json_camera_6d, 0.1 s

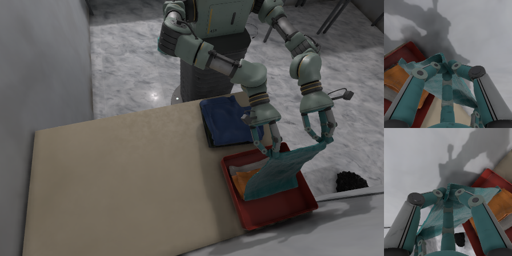R 246 74 573, 24 97 -6, -14 9 99, 0, tips 0 -10 147, 4 5 146, -5 4 148. L 426 32 604, 24 97 -5, 15 -9 -99, 1, tips 0 8 148, 2 -8 146, -7 -6 148. Base. Camera 897, 5 -44 -90
{"right": {"position": [0.246, 0.074, 0.573], "rotation": [-0.962, 0.224, -0.157, -0.139, 0.094, 0.986], "gripper": 0.000, "thumb": [0.000, -0.010, 0.147], "index": [0.004, 0.005, 0.146], "middle": [-0.005, 0.004, 0.148]}, "left": {"position": [0.426, 0.032, 0.604], "rotation": [0.961, -0.225, 0.163, 0.147, -0.088, -0.985], "gripper": 0.001, "thumb": [0.000, 0.008, 0.148], "index": [0.002, -0.008, 0.146], "middle": [-0.007, -0.006, 0.148]}, "base": [0.000, 0.000, 0.000]}

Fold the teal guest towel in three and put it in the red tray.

{"right": {"position": [0.243, 0.068, 0.584], "rotation": [-0.962, 0.221, -0.163, -0.152, 0.064, 0.986], "gripper": 0.037, "thumb": [0.000, 0.018, 0.128], "index": [-0.026, -0.015, 0.117], "middle": [0.027, -0.016, 0.116]}, "left": {"position": [0.422, 0.025, 0.614], "rotation": [0.961, -0.225, 0.163, 0.153, -0.063, -0.986], "gripper": 0.039, "thumb": [0.000, -0.022, 0.128], "index": [-0.026, 0.015, 0.118], "middle": [0.027, 0.016, 0.117]}, "base": [0.000, 0.000, 0.000]}
